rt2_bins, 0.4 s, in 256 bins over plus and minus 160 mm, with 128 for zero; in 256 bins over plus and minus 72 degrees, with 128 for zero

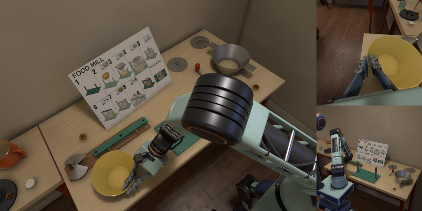R 419 351 67, 3 75 -66, 96 16 23, 8. Base. Camera 164 343 850, 48 -31 -82, -64 -76 -8

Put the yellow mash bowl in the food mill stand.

0 128 127 153 128 128 128 254 128 128 128
